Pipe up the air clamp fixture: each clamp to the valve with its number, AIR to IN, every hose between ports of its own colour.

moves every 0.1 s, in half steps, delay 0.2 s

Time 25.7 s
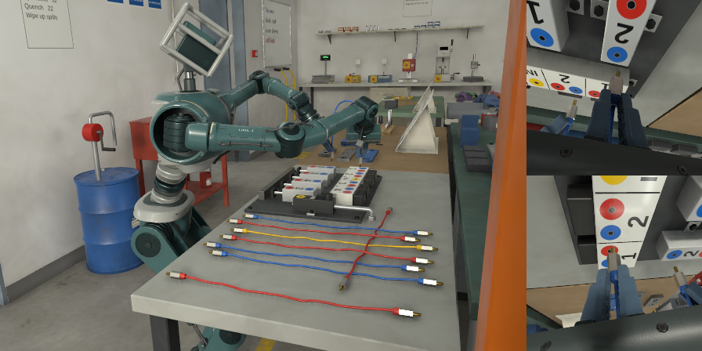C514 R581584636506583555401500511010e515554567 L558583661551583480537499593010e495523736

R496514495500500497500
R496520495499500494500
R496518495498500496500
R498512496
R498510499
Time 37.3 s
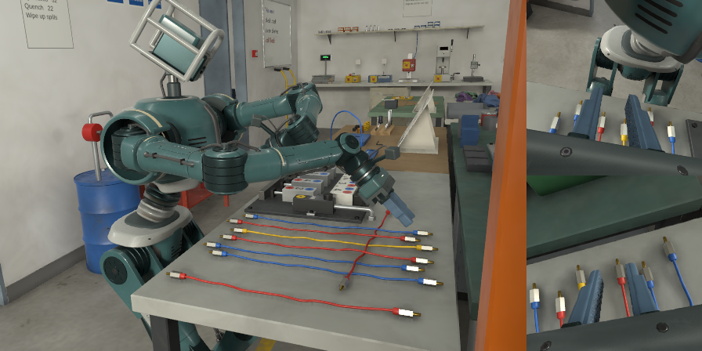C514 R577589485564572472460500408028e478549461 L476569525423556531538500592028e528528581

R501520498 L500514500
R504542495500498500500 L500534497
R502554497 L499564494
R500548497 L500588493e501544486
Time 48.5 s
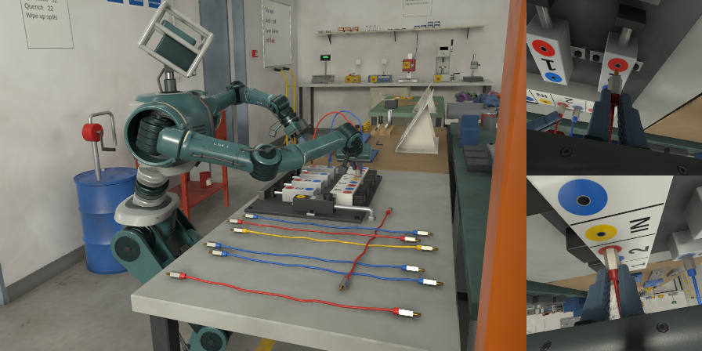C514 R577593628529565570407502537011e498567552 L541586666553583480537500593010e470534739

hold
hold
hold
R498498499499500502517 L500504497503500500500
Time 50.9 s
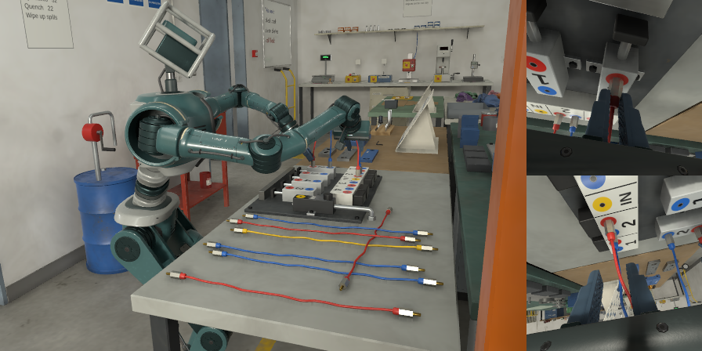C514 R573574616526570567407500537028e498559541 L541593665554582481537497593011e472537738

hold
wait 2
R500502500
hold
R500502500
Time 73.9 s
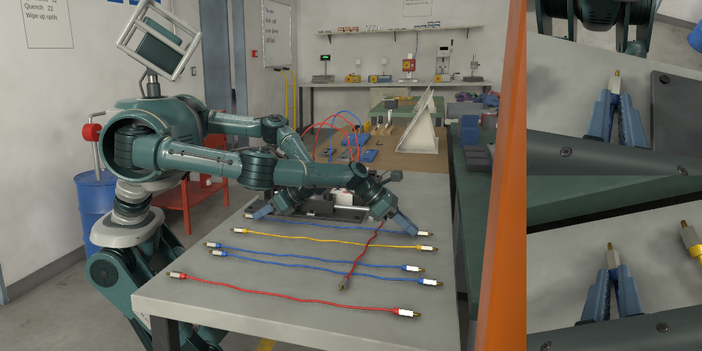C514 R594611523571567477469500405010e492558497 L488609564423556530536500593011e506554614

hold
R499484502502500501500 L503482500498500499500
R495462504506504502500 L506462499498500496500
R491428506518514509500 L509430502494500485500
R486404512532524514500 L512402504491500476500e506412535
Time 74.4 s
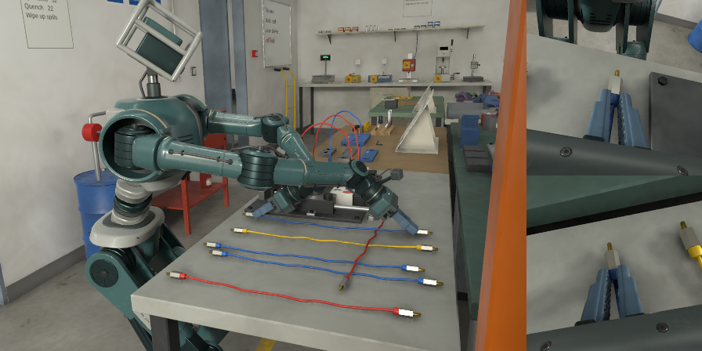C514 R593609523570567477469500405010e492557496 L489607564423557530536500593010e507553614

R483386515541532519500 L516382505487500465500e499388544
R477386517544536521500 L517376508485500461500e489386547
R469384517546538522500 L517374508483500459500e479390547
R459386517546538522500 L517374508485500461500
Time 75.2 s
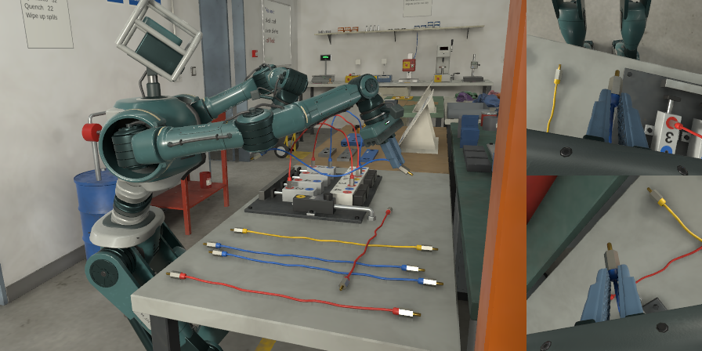C514 R581564530541591498426532441010e493536500 L495559566462591515536500593010e502515631

R456462584546538522500 L565422567480500450500e456462590
R465480599546536522500 L580454589482500451500e462490609
R474492613547536524500 L588480602482500454500e467514618
R480496618549536522500 L588492605483498457500e467530616
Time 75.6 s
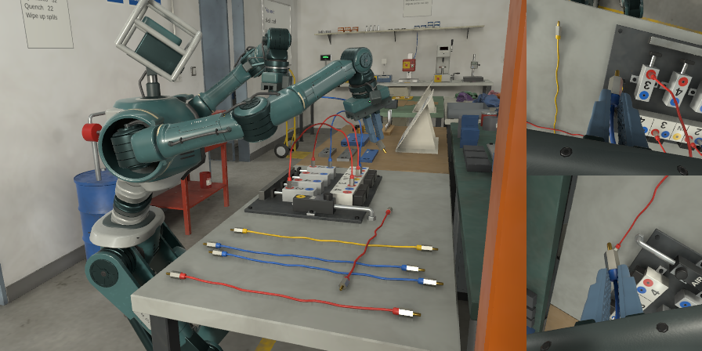C514 R570552544529594520409533476010e492530501 L506539577498600501537500593010e492501645

R483498621547538521500 L588498605484498458500e463542610
R485498622546538522500 L587498607487498457500e457548603
R484494616544534521500 L583496602488498460500
R481494607541532519500 L577496594488500463500
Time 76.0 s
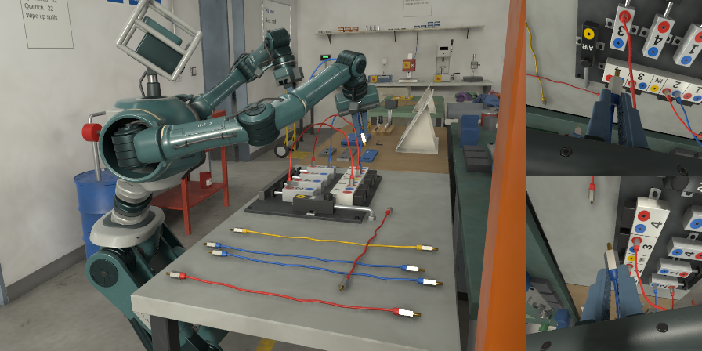C514 R566551570523586545403520512010e494533508 L525537599529595488537501593010e485507670

R485496579530524513500 L555496570491500473500
R490498550520516510500 L534498544493500482500
R497498520 L517498518497500490500
R499498504504502501500
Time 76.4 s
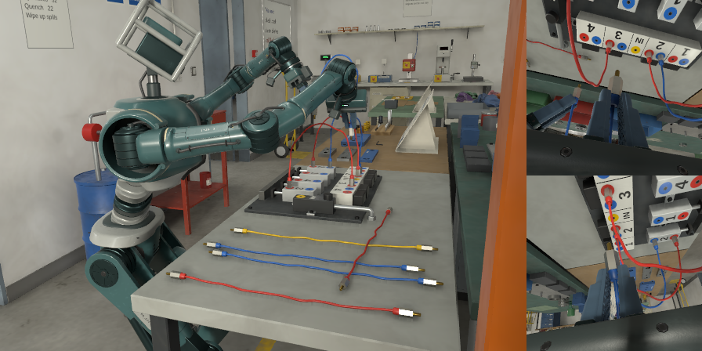C514 R563550590524576561406502535010e495539513 L539536616550584480537500593010e476517686

hold
hold
hold
hold
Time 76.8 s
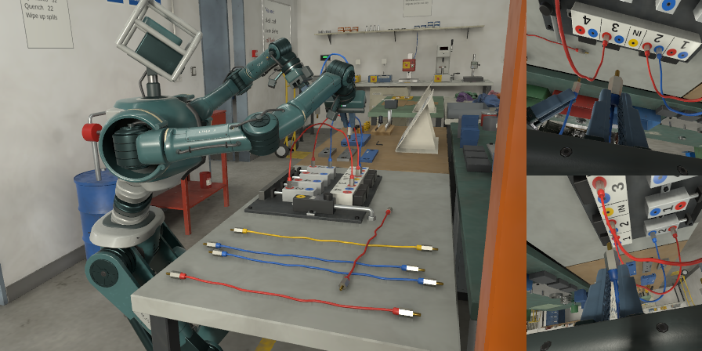C514 R562550591524574563407499537010e496540514 L540536617552583479537500593010e475519688

R500498500 L500496500
R500488500e500490503 L500486500e497482500
R500470500e500474503 L500470500e497466500
R498456499e500458503 L498456499e500456500
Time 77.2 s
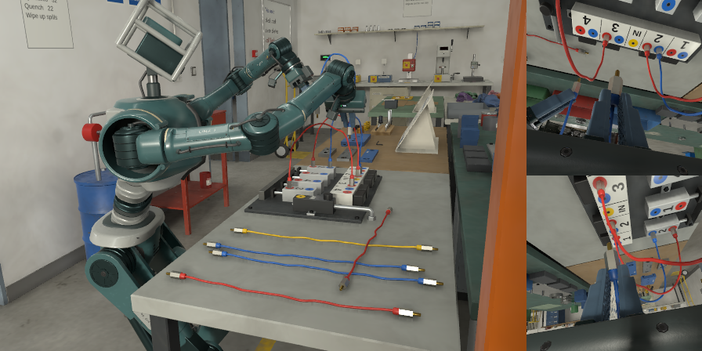C514 R562550591524574563407499537010e496540514 L540536617552583479537500593010e475519688

R500448500e500450503 L499448502e501454498
R500448500e500450503 L500448500e501452498
R499450502e500450503 L500450500e501452498
R500454500e500454500 L500454500e500454500
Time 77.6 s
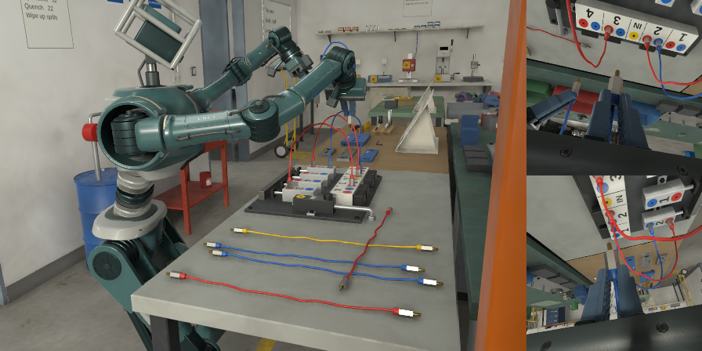C514 R563540591524574563407499537010e496532514 L540526617552583479537500593010e475511688

R500460500e501458498 L500460500e499458502
R500474500e501470496 L500474500e498466503
hold
hold
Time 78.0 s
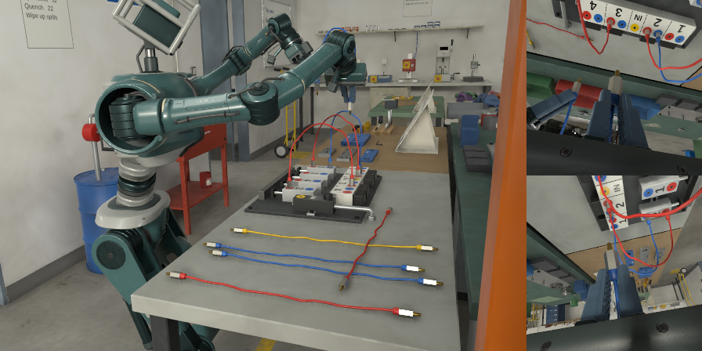C514 R562530591524574563407500536010e496522514 L540517617552583479537500593010e475501688

hold
hold
hold
hold
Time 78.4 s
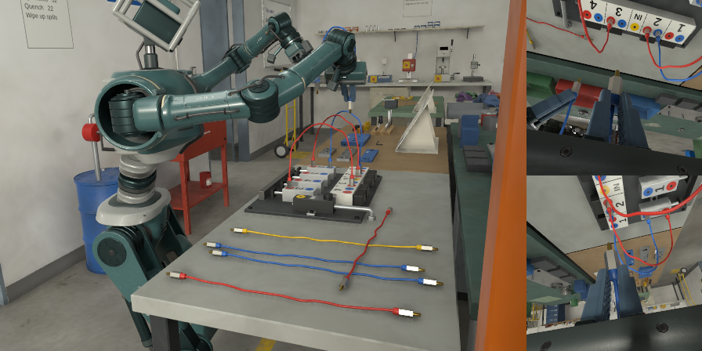C514 R563530591524574563407499537010e496521514 L540517617552583479537500593010e475499688

R500514500 L500514500
R500534500 L500534500
R501566496 L501564498
R501592496498500499500 L500590497
R501612496 L500610497500498500500
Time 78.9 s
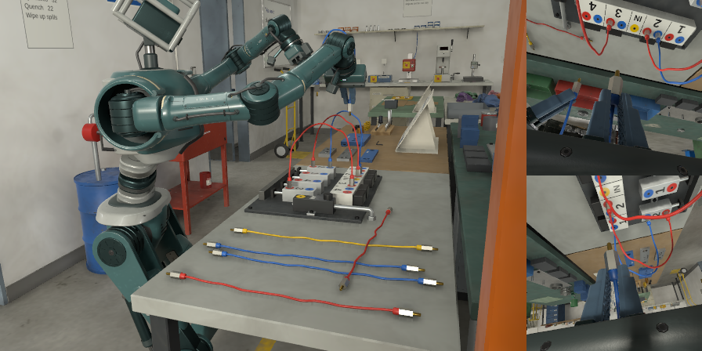C514 R562533591524574563407500537010e496523513 L540520617552583479537500593010e475500689

R501620496 L500620497e498540516
R500624497 L500624497e499534512
R501622496 L497624498
R500614497 L497624498
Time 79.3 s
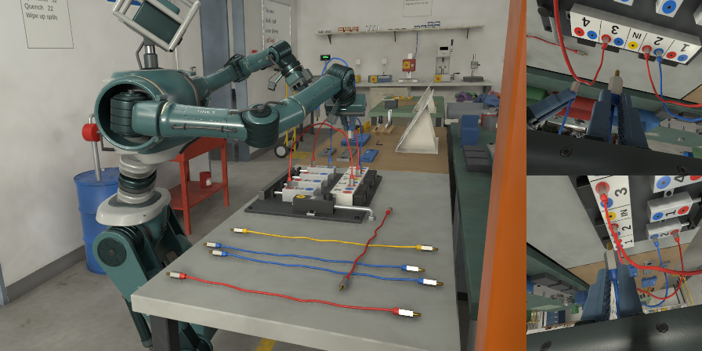C514 R562556590525574562407500537010e495537508 L540542617552583480536500593010e475508692

R500602497 L497624498
R500576497 L498616499
R501546498 L498602499501500498500
R500520500 L498574499e512518494
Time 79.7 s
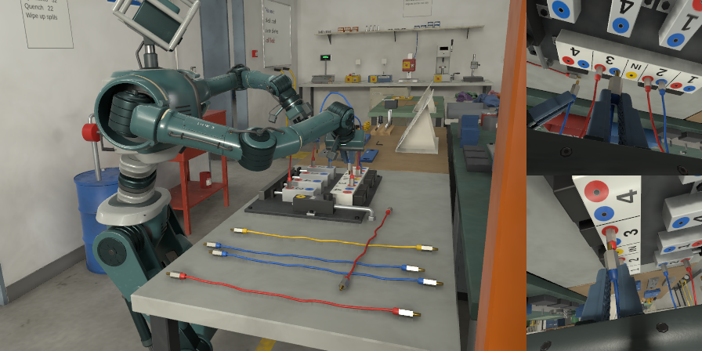C514 R562580590525574563407500536010e492549507 L540568616552583479536501593010e476517693

R500506500e500504503 L498546499
Re500504500 L500520500
hold
hold
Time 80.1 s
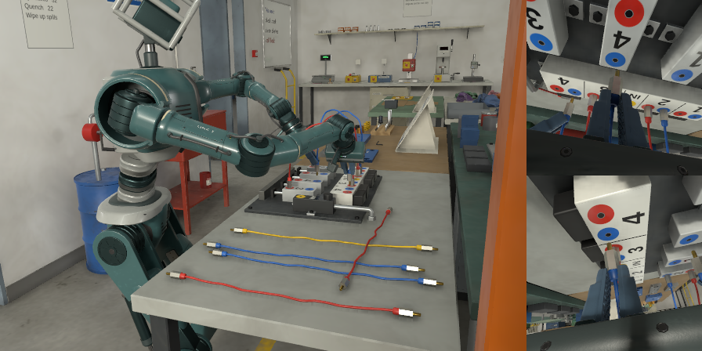C514 R562586590525574562407500536010e491552508 L539585616553583480536500593010e478522692

hold
hold
hold
R499506502
R499514502
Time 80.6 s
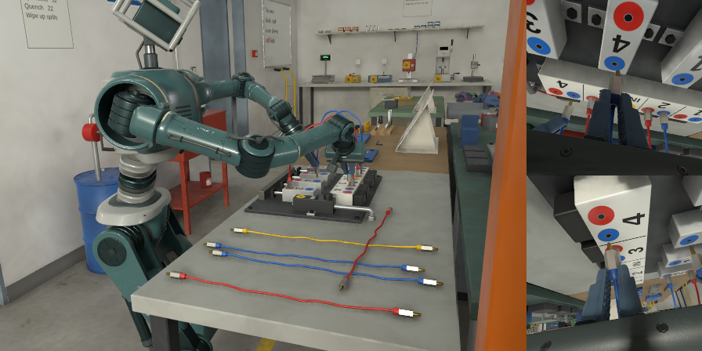C514 R562586589525574562407500537010e491552508 L539586616552583480536500593010e478523692

R499518502
R500516500
R500516500
R500520500
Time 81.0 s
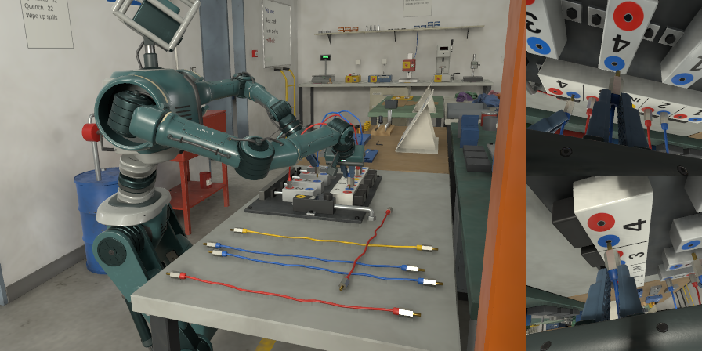C514 R562589590525574562407500536010e490553508 L539586616552583480536500593010e478523692

R500526500
R500532500
R500536500
R498544499 L502502501
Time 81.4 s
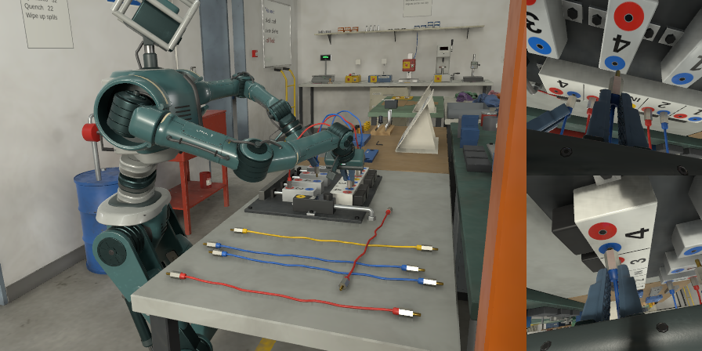C514 R562592590525573563407501536010e490555508 L539585616553583480536500593010e478523692

R498552496
R498554496494500505500
R498554496
R498550496
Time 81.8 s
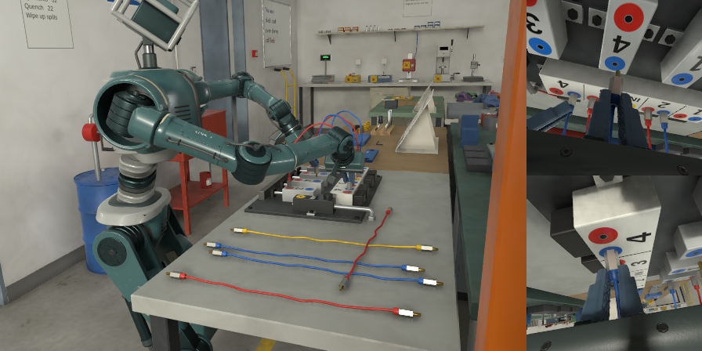C514 R562593590527571565407501537011e489557508 L539585616553582480536500593010e478523692

R498528496
R498506496
R498500499
hold
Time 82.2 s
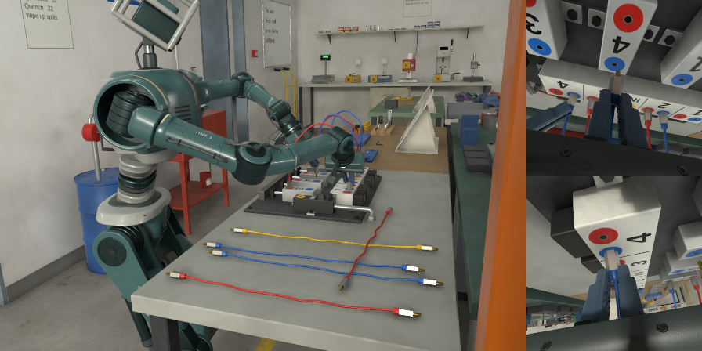C514 R562593590526572564407501537011e489557508 L539586616553583480536500593010e478523692

hold
hold
R498500499499500502517 L499506492
L498512486
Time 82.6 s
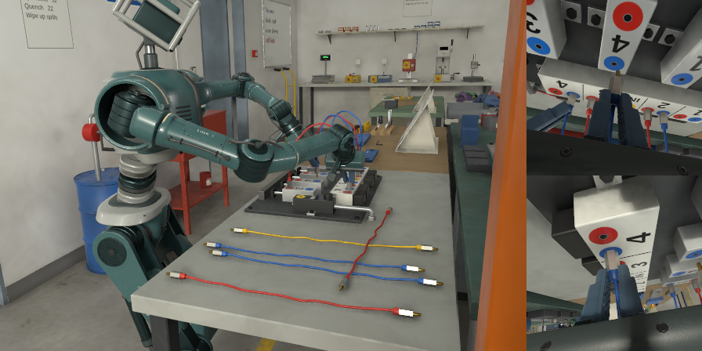C514 R562593590525574562407500537011e490555509 L539586616552583480536500593010e478523692

L499512489
L500510497
L500510500
L500510500
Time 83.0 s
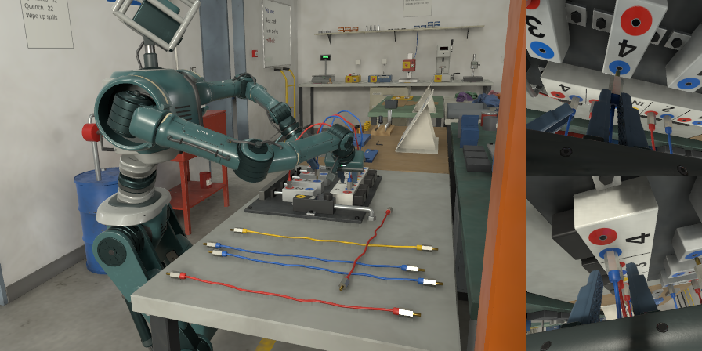C514 R562593590524575562407500537028e490555509 L539588614552583480536500593010e480523691

L500514500
R500496497 L499520502
R496484489 L500526500
R493466477 L500532500500500503500
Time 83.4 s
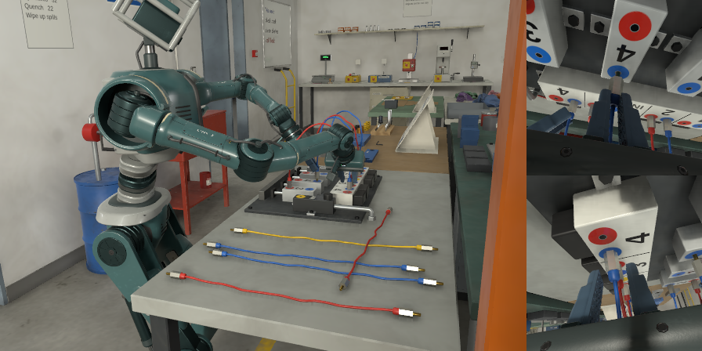C514 R562593590524575562407500537028e490555509 L539589614553582480536500593010e480524691

R488442463 L500536500
R484422455500500500500 L497542500
R488430463 L496550502
R496452479 L496558502
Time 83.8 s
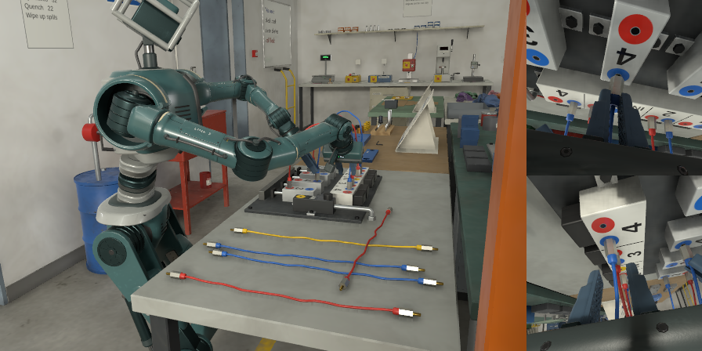C514 R559583584525574562407500537028e490553503 L540591614555581479536499593011e480525691

R502476494 L496558502
L496550502
L499524502
Re500500500 L499504502e506486495
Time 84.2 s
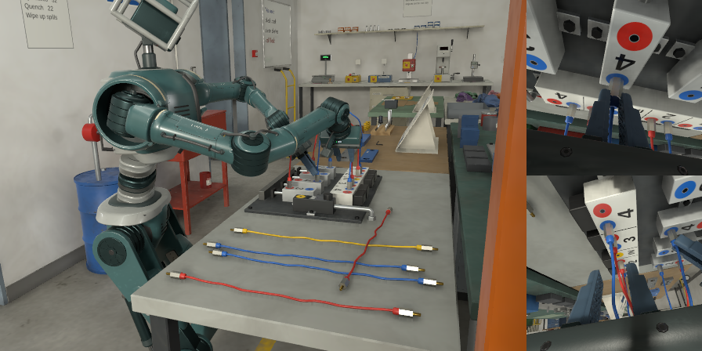C514 R557573580525574562407500537028e490549496 L539592614556580479536499593011e480527691

L500500500
hold
hold
hold
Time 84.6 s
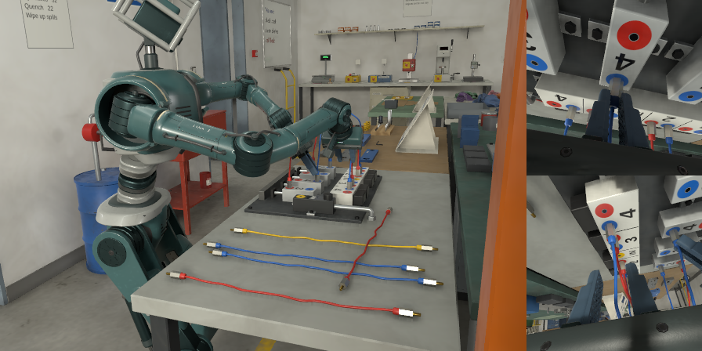C514 R558574580525575562407500537028e490549496 L539592614552583480536500593011e480525690

L498500499500500500517
hold
hold
hold
R500502497 L499498502
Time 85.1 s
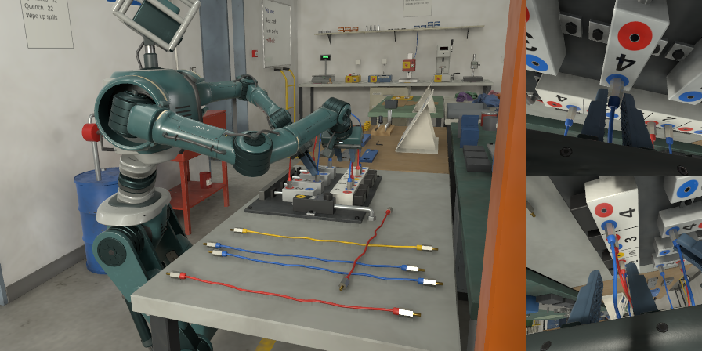C514 R558574580525575562407500537028e490548496 L539592614552583480536500593021e481525690

R498502493497500500500 L494486505
R497504485492500501500 L485468506499498502500
R495508471484498505500 L477444510496484502500
R492512458477498507500 L476428512492466504500
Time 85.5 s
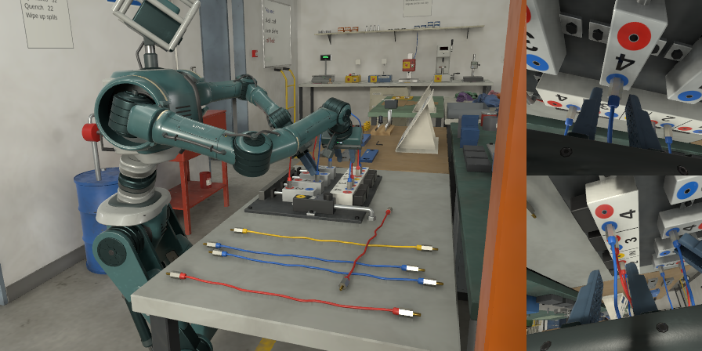C514 R558574579524575562407500537028e490548496 L538591614552583480536500593028e480524691

R491514443468498509500 L483434509486452505500
R487518432461498511500 L495450504482442507500
R486518426460496512500 L502462501484438508500e527476478
R486518426457496513500 L503464502484438508500
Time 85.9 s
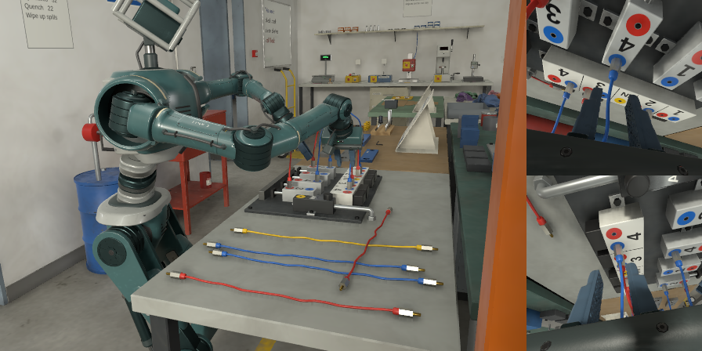C514 R556576571520585548406502535028e491544495 L534578617554583486515506599028e477521693

R486516423457496513500 L503464502484440508500
R484516425457496513500 L500464503482440507500
R486516423457498513500 L502464501484438505500
R484514425459498511500 L502464501483438502500
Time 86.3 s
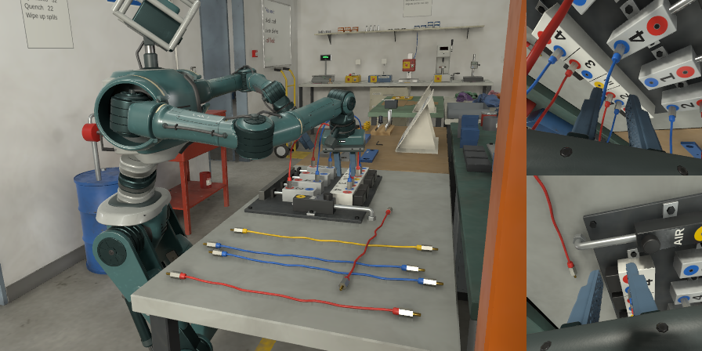C514 R553580555511597521405504532028e492538494 L534570617552585500470518594028e482517688

R487512425459496511500 L502464501484438498500
R486514423457496513500 L502464501484438495500
R486512423457496513500 L502464501484438491500e517476475
R484512425457498513500 L503462502486440489500
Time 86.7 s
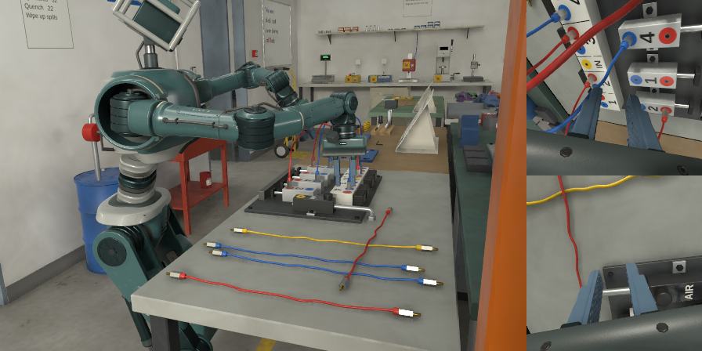C514 R550583538502600491404505528028e492533494 L535562618548587513432527568028e487513683

R487510425457498513500 L502462501487440487500
R487508427459496511500e504486508 L502464501485440486500
R486508426459496511500e502474507 L502464501487438485500e512470471
R486506426459496511500e503470510 L502462501487438485500e504450468
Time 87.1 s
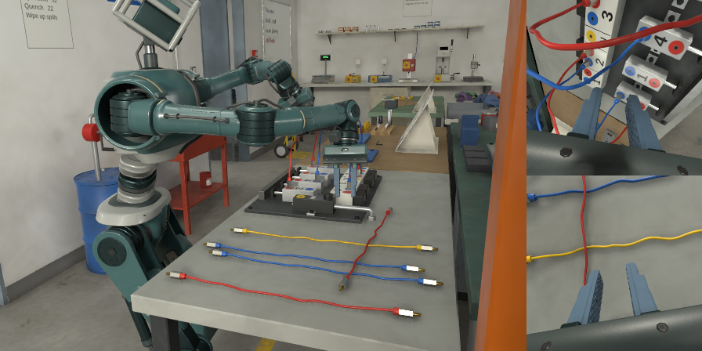C514 R547586522494592460403504524028e493532496 L535554618546585525413539529028e490509677

R486506426460496512500e505476514 L500464500485440486500e494432465
R488504430460498512500e505482516 L503464500487440485500e493434467
R489504439464498510500e503494515 L504468498487440485500e494442462
R492504451471498508500 L508472496486440482500e495448461
